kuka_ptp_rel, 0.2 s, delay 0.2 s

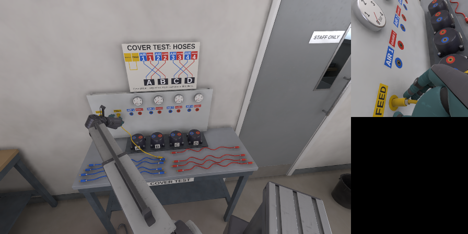R joints 27 88 247 128 63 -5, 742 -528 1069, 65 -68 -33, -74 -47 -49, 30, tips 22 26 122, 21 68 123, 4 74 123, -12 75 120, -30 75 108. Torso joints 699. Base. Head -64 35. Camera -8 91 1696, 35 -74 -58, -90 -43 0

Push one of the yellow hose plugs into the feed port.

PTP_REL {A1 1.08, A2 2.91, A3 -14.8, A4 6.74, A5 2.50, A6 -9.48}
GRIP(30.0)
